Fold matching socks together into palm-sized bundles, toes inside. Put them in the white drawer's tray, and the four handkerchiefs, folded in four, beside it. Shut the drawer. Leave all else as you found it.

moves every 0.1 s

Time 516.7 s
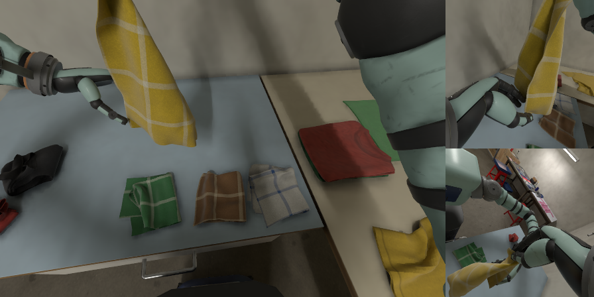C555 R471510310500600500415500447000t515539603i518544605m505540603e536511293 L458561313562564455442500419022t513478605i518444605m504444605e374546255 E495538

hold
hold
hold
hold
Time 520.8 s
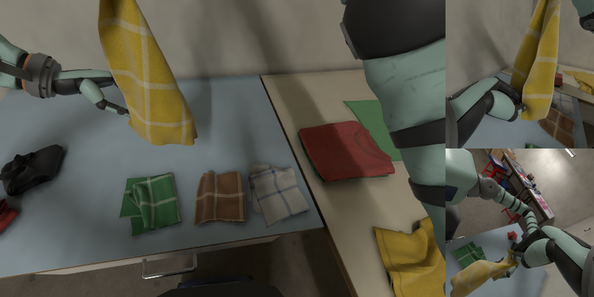C555 R472510310500600500411500454000t515539603i518544605m505540603e539513294 L459560311562566457444499417000t512458601i518455604m504455604e374544254 E495538

R514500503500513500500 L499493500502495507500i498519490
R516501504499515500500 L498492500502495507500t505479487
R517502504499516500500 L497491500502494507500m499509495
R517503504500516500500 L497490501502494508500
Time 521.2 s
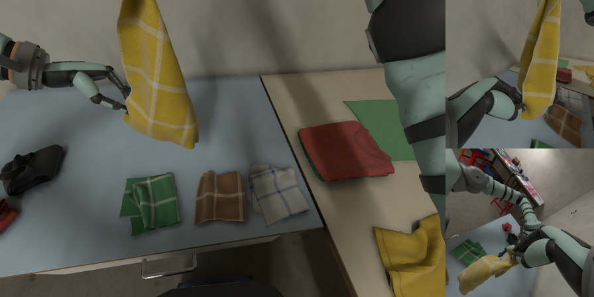C555 R478511312500600500403500475000t515539603i518544605m505540603e549515297 L457558312558574464451496413000t512458601i518455604m505455604e373539252 E495538

R516502504500516500500 L498491501502495508500
R514502503500515500500 L499492500502495507500t505478487
R513502502500514500500 L499493499502495507500
R512503502500514500500 L499493499501495507500
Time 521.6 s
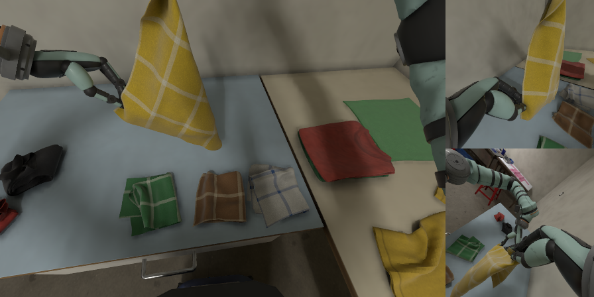C555 R484513314500600500400500498000t515539603i518545606m505540603e558517298 L456555313551581471459493409000t512458601i518455605m502455604e373534252 E495538

R512504503500515500500 L499493500501495507500i498520490
R511505503500514500500m499493496 L499493500502495507500
R511506503500514500500 L499493500502495507500
R511507503500514500500 L499493500502495506500
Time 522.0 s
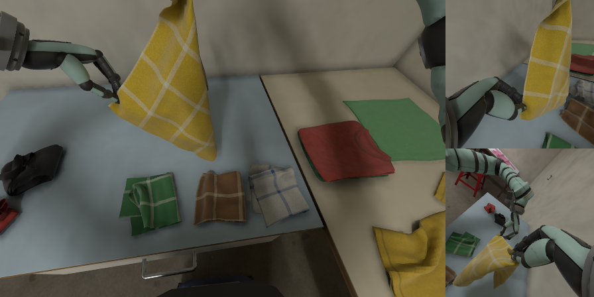C555 R488516316500600500402500521000t514540603i518545606m503539603e566518298 L455553313545586477467492406000t512458601i518455605m502456604e374531252 E495538

R510506502500514500500i497477488 L499494500502495506500
R509506502500514500500 L499495499501495507500
R509507502500514500500 L499494499501495507500t505477486i498521489
R509508502500514500500t503527484 L500494500502495507500m502509495
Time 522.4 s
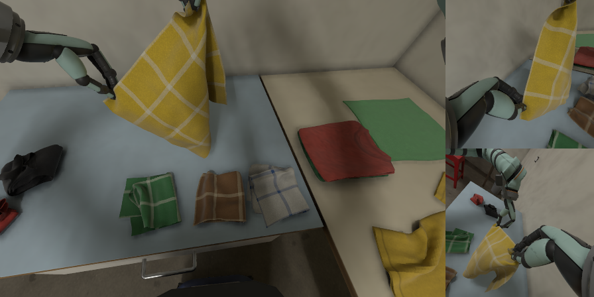C555 R492520317500600500409500541000t514540603i518545606m503538602e572518297 L453551314538591482476491403000t512458601i518455605m502456604e375528253 E495538

R509508502500514500500 L500494500502495507500
R509508502500514500500 L500494500502495507500
R508509502500515500500 L499495500502495507500
R508509501500515500500 L500495499502495507500
